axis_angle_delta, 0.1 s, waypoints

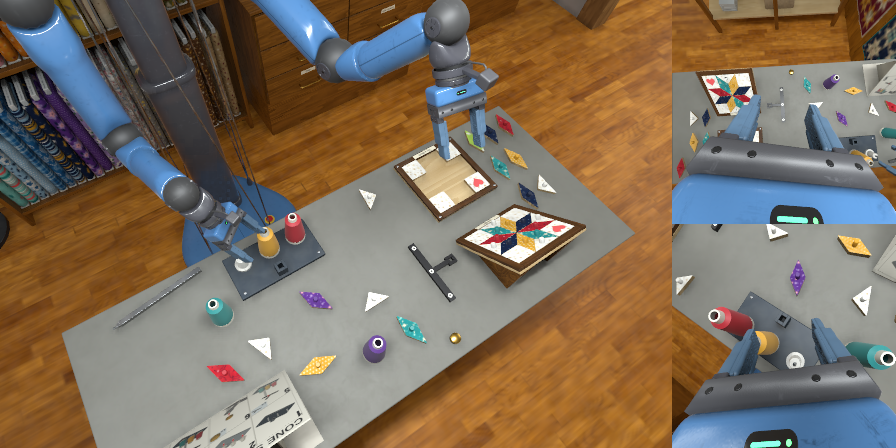R 557 -47 1057, 44 40 -80, 66 -75 -1, 74. L 750 366 1374, 59 -6 -81, -24 -97 -10, 63. Base. Camera 1042 -123 2005, -39 27 -88, 54 84 1

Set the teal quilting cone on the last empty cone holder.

right position: 2.9 -6.7 -0.9; rotation: -0.08 0.03 -1.00 9.9
left position: 0.0 0.0 0.0; rotation: -0.39 0.22 -0.90 0.3
base: 0.0 0.0 0.0
